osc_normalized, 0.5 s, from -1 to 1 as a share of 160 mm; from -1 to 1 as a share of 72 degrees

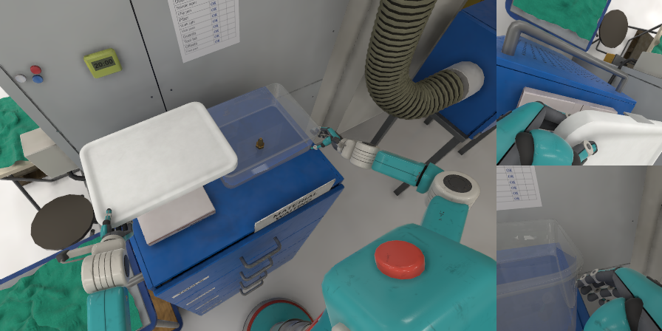R 414 -336 44, 63 52 -57, 65 -76 3, 51, tips 10 1 82, 14 61 83, 3 61 82, -8 61 80, -18 62 71. L 508 219 151, 94 -34 -1, 0 -3 100, 0, tips 10 -27 81, 13 -34 81, 3 -33 81, -8 -32 80, -17 -33 71. Camera 169 144 707, 38 -35 -86, -64 -77 3

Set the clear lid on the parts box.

[0.031, -0.010, 0.004, -0.046, -0.040, 0.053, -0.60, 0.000, 0.000, 0.000, 0.000, 0.000, 0.000, 0.000, 0.000, 0.000, 0.000, 0.000, 0.000, 0.000, 0.000, 0.000, -0.161, -0.656, 0.090, 0.042, 0.006, 0.000, 1.00, 0.000, 0.000, 0.000, 0.000, 0.000, 0.000, 0.000, 0.000, 0.000, 0.000, 0.000, 0.000, 0.000, 0.000, 0.000]
